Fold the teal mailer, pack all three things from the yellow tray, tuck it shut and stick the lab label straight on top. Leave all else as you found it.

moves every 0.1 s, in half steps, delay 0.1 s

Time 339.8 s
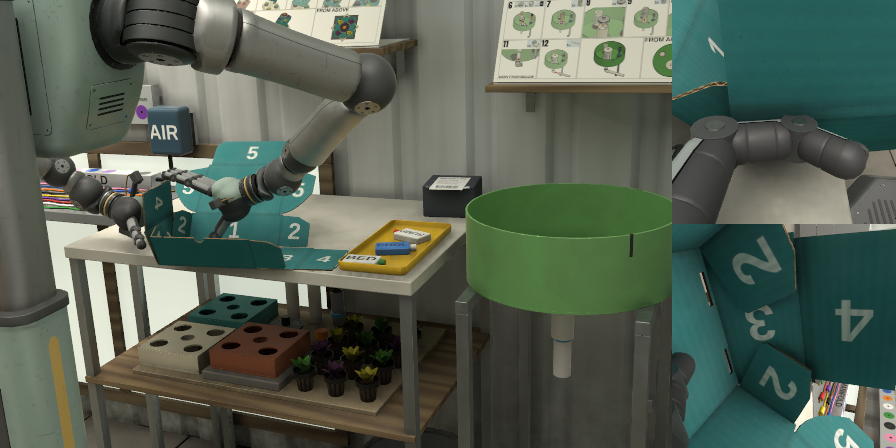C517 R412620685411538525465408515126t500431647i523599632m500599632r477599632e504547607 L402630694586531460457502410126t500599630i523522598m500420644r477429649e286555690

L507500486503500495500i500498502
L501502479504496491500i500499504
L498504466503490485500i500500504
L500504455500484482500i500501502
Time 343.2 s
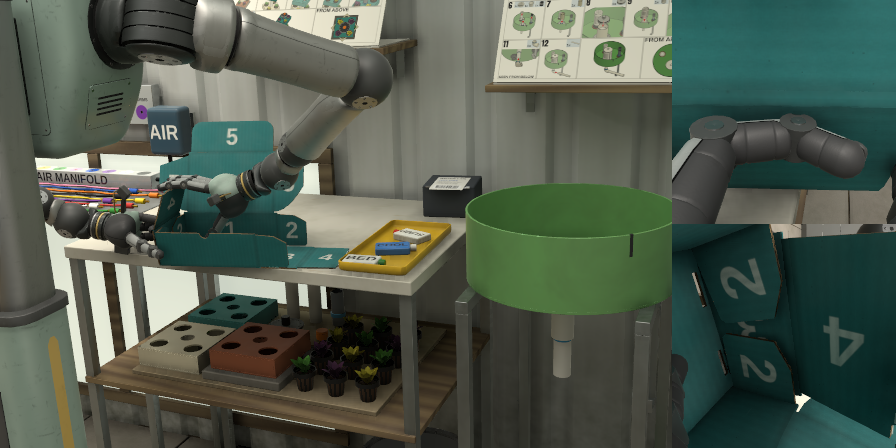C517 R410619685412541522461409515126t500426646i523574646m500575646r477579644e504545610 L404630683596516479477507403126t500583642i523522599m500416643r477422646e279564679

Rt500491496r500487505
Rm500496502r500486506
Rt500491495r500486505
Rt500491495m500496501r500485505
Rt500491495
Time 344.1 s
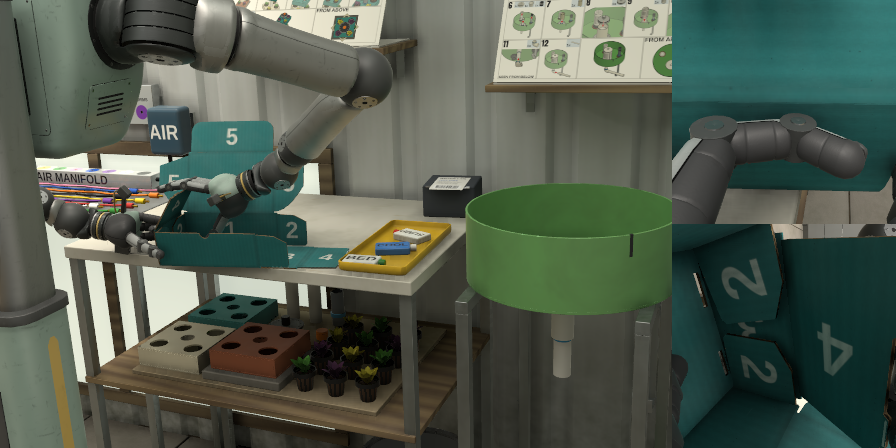C517 R410620685412542522461409514126t500427645i523573647m500571648r477566649e504545610 L404630683597516479478507403126t500583642i523522599m500418643r477422646e279564679

Rt500496498i500499500m500500499r500502500
R504512493499500504500t500503499i500495500m500496499r500505498
R508512492500500510500t500507500i500492500m500492500r500506498
R508510492501500512500t500509499i500490499m500491499
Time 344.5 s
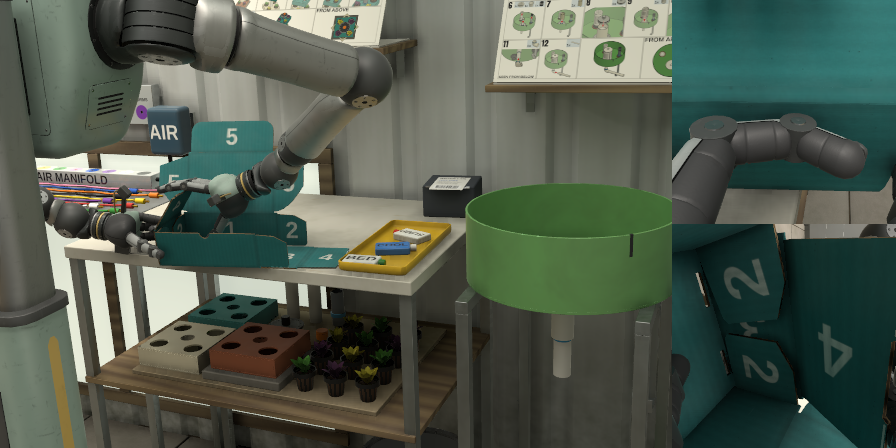C517 R410620685412542522461409514124t500429646i523572647m500571647r477569648e504545610 L404630683597516479478507403126t500583642i523522599m500418643r477423646e279564679

R509506494500500510500t500509499i500490499m500490499
R507504494502500510500t500508499i500490499m500490499 Lm500497498
R507506494502500510500t500506500i500490500m500490500r500499500 Lm500496497
R505506495502500508500t500505500i500490500m500489500
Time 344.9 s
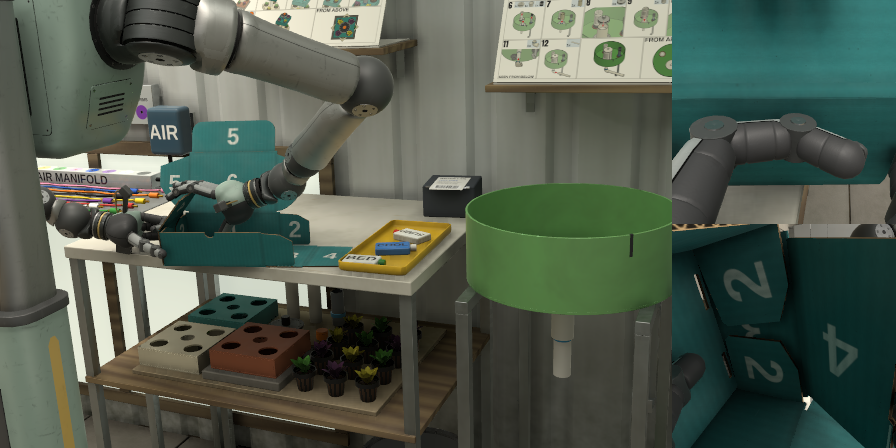C517 R412622684409534522468406513101t500440645i523558646m500558646r477575646e503549608 L405630683597516479478507403126t500582642i523522599m500420644r477425647e280564679

R503504497t500505500i500489500m500489500 Lm500500499
R501506498500502502500t500505499i500489500m500500501 Lm500502501
R501506496t500505499i500488500
R503506495500500502500t500505500i500501500
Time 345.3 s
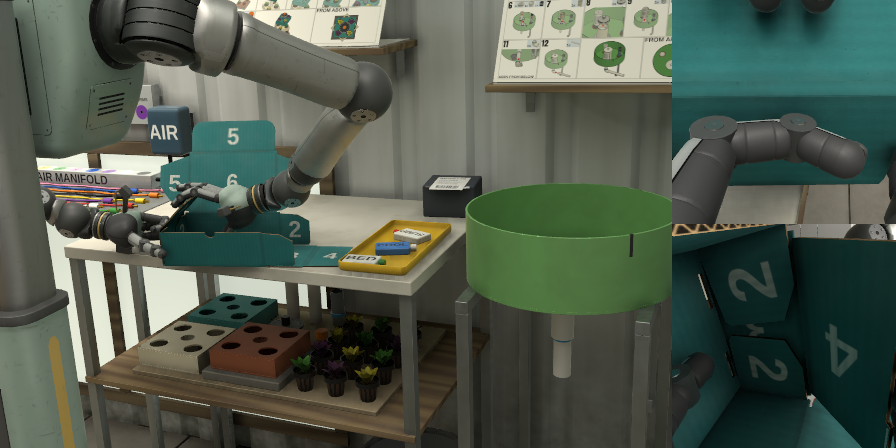C517 R413623684408531523471405513086t500445645i523546646m500549646r477574646e503551607 L405630683596516479477507403126t500581643i523522599m500418643r477425647e280564679

R503506497t500506500m500501500
R501506498500500502500t500506500
R501506498t500506500m500501499
R501506498500500500500t500505500
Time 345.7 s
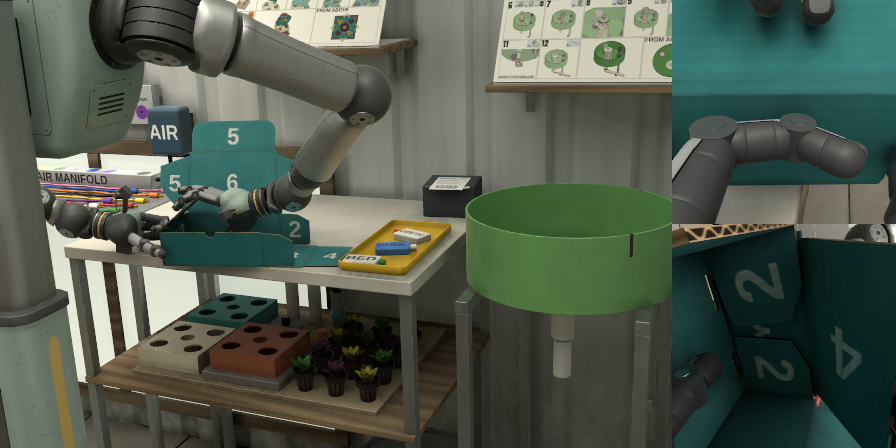C517 R414624683407530523473405513084t500451645i523547646m500553647r477574646e502552607 L405630683596515479477507403126t500581643i523522599m500419643r477425647e280564679

R501504498t500504500
R500506498500500498500
R499506496t500502500
R501506496
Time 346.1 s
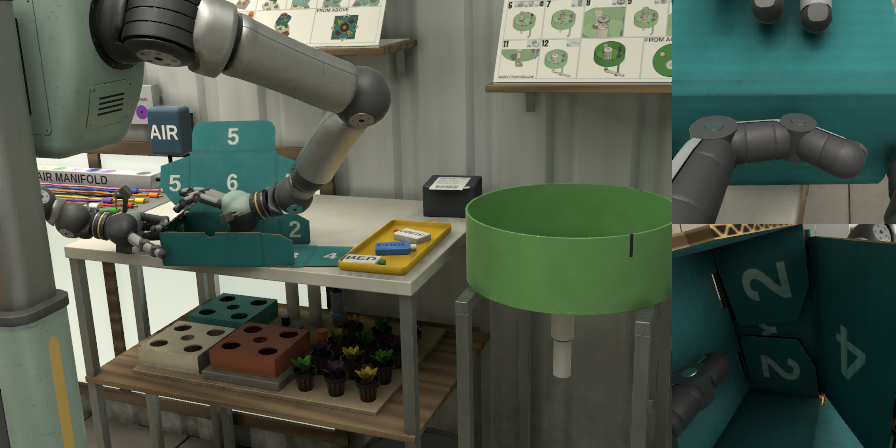C517 R414625683407530523472405513080t500456645i523547646m500554646r477575646e502552607 L405630683596516479477507403126t500581643i523522599m500419643r477425647e280564679

R501506498500500498500
R500506498499500496500t500501500
R498506499499500494500t500495501i500496501m500495501r500495502
R497508497498500492500t500506500i500490500m500489501r500488504
